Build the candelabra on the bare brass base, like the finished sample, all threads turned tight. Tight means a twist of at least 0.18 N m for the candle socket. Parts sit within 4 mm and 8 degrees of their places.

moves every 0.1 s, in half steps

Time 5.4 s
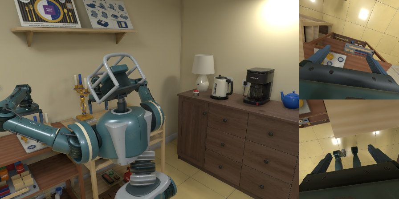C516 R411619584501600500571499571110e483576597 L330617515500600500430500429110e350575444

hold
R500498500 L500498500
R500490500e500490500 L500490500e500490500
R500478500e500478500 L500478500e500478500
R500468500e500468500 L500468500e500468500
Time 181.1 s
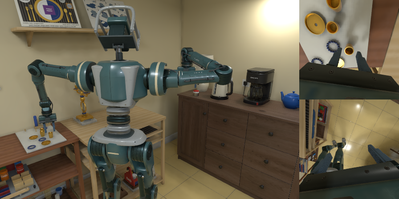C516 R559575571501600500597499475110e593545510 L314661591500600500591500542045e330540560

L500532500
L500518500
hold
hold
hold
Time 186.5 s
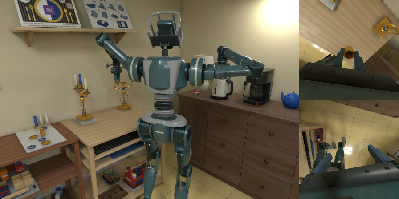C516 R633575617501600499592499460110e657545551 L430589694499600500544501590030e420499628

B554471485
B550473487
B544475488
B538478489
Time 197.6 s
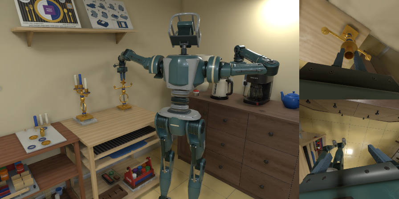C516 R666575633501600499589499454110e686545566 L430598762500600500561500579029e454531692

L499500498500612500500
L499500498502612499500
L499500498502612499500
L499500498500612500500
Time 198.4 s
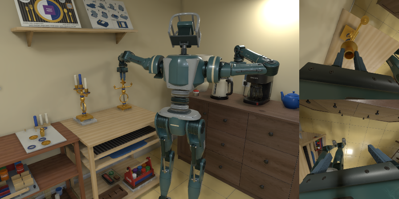C516 R666575633501600499589499454110e686545566 L430598762500600500575500434029e452534690

L497500499500612500500
L497500499500612500500
L497500499502610499500
L497500499502610499500
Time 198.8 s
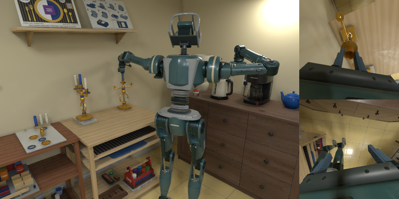C516 R666575633501600499589499454110e686545566 L430598762501600500505500400029e451535690

L497500499501612502500
L497500499501612502500
L497500499501612502500
L497498499503604501500
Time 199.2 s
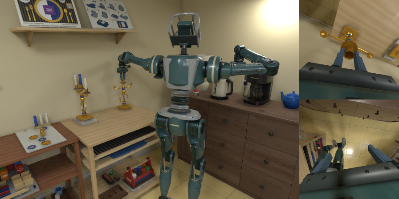C516 R666575633501600499589499454110e686545566 L430598762500600500438500422029e451536690

L497498499502566499500
hold
L498500501500504500500
hold
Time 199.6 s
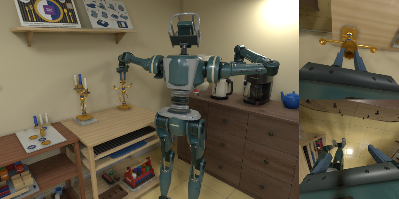C516 R666575633501600499589499454110e686545566 L430598762500600500418500443029e451536690

hold
L497498499500454500510e496506497
L497498499500408500507
L500500500502388499500
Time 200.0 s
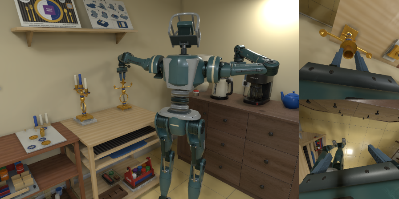C516 R666574633501600499589499454110e686545566 L429598761500600500448500415036e451537690

L501500502500388500500
L502500499500388500500
L500500500500390500500
L500500500500390500500
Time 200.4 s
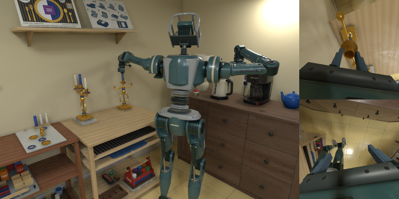C516 R666575633501600499589499454110e686545566 L429598761500600500526500403036e451536690

L500500500500388500500
L500500500500388500500
L500500500499388498500
L500500500499388498500
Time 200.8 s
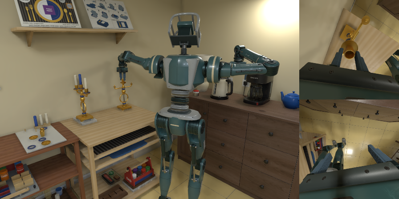C516 R666575633501600499589499454110e686545566 L429598761500600500583500444036e452534690

L500500500500390500500
L503500501500390500500
L501500502500388500500e503496501
L500500500500388500500
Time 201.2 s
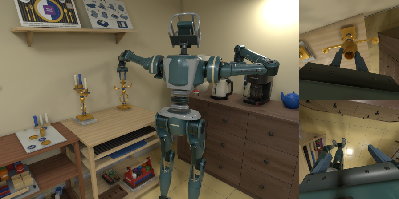C516 R666574633501600499589499454110e686545566 L430598762500600500595500532036e453532691

L500500500500388500500
L500500500500390500500
L500500500497390499500
L500500500499388498500
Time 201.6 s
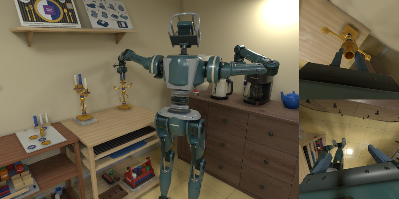C516 R666575633501600499589499454110e686545566 L430598762500600500542500591036e454531692

L500500500500388500500
L500500500500390500500
L500500500498390501500
L500500500497388499500
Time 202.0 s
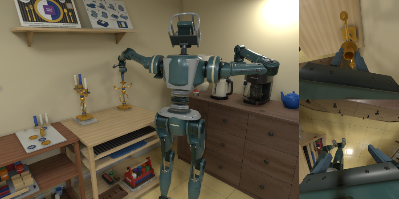C516 R666575633501600499589499454110e686545566 L430598761500600500463500593036e456529693

L500500500500388500500
L500500500500388500500
L500500500500388500500
L500500500500390500500
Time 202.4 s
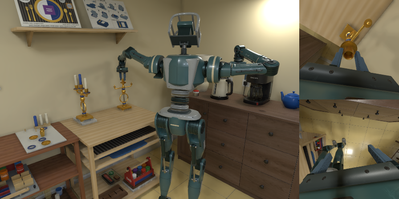C516 R666575633501600499589499454110e686545566 L429598762500600500411500546036e458526694

L499500498499398498500e505496502
L500500500499434498500
L500500500500474500500
hold
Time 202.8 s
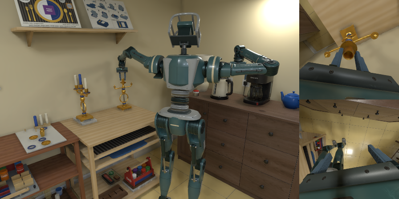C516 R666575633501600499589499454110e686545566 L429598762500600500400500498036e459526695

hold
L500500500500546500481
L500500500500590500500
L500500500500610500500
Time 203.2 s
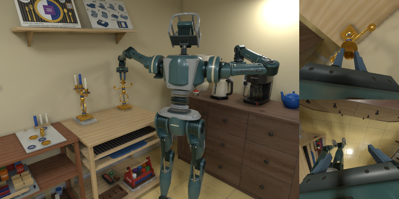C516 R666575633501600499589499454110e686545566 L430598762500600500408500539030e458526694

L497500499500612500500
L498500501500612500500
L498500501501612502500
L500500500502612499500
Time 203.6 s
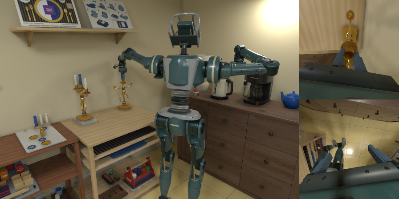C516 R666575633501600499589499454110e686545566 L430598762500600500456500590030e456528693

L500500500502612499500
L500500500502610499500
L499500498503610501500
L499500498503612501500
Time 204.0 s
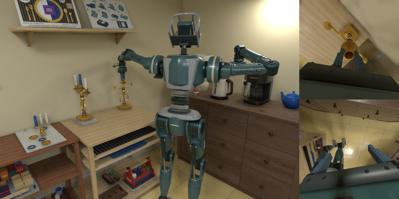C516 R666575633501600499589499454110e686545566 L430598762500600500534500594030e454530692

L499500498500612500500
L499500498500612500500
L499500498500612500500
L499500498500612500500
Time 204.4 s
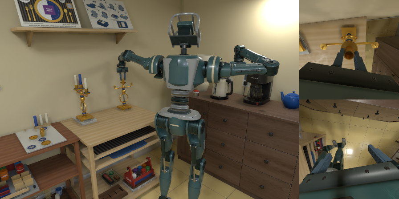C516 R666575633501600499589499454110e686545566 L430599762500600500596500529030e453532691

L499500498500610500500
L499500498502610499500
L499500498502612499500
L497500499500612500500
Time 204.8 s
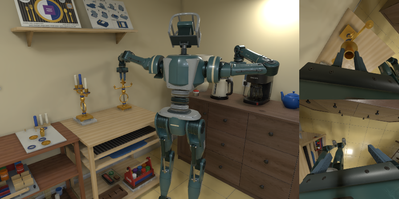C516 R666575633501600499589499454110e686545566 L430599762500600500587500451030e452534690

L497500499500612500500
L497500499500612500500
L497500499501612502500
L497500499501610502500
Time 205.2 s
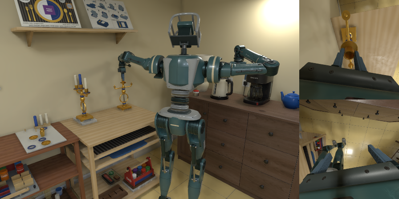C516 R666575633501600499589499454110e686545566 L430599762500600500534500406030e451535690

L497500499500610500500
L497500499500612500500
L497500499502612499500
L497500499503612501500
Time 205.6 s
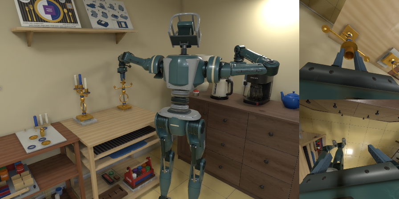C516 R666575633501600499589499454110e686545566 L430599761500600500455500411030e451536690

L497498499503604501500e492512497
L497498499500566500500
L497498499500524500500
L497498499500504500500
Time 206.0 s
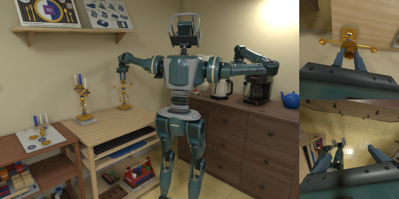C516 R666575633501600499589499454110e686545566 L430599761500600500418500443030e450537689

hold
hold
L497498499500454500510
L497498499500408500506
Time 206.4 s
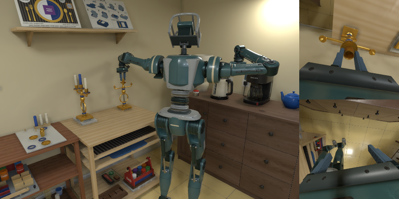C516 R666575633501600499589499454110e686545566 L430599761500600500424500435031e451537689

L497498499500388500500
L501500502500388500500
L503500501500390500500
L502502499500388500500
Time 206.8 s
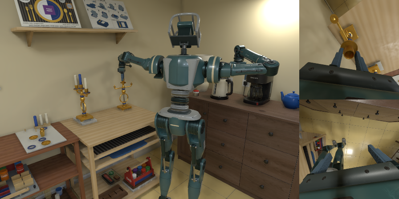C516 R666575633501600499589499454110e686545566 L430599761500600500505500400036e451536690

L500500500499388498500
L500500500499388498500e501500502
L500500500500390500500
L500502500500390500500
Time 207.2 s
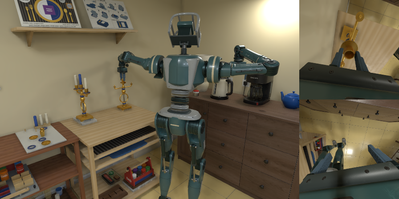C516 R666574633501600499589499454110e686545566 L430599761500600500576500435036e451535690

L500500500500388500500
L500498500500388500500
L500498500500390500500
L500500500500390500500
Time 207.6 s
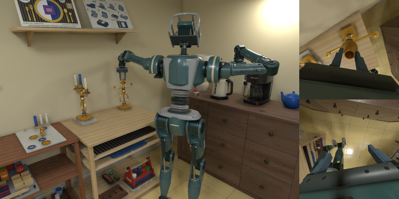C516 R666575633501600499589499454110e686545566 L430598761500600500599500511036e452533690

L500502500499388498500
L501500502499388498500
L500500500498388501500
L500500500498390501500
